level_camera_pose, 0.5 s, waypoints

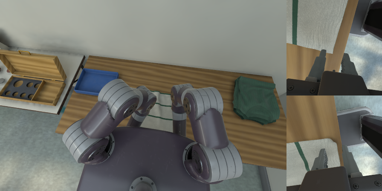R 187 972 132, 0 100 -1, -16 -1 -99, 34. L -69 973 179, 1 100 1, -16 1 -99, 36. Base. Head 8 62. Camera 1022, 0 88 47, 100 0 0
R547743283500600499484499401034 L483743295501600501484501401036 B500500500 E500500

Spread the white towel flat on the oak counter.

R548732284500600499484499401036 L483733296500600500484500401036
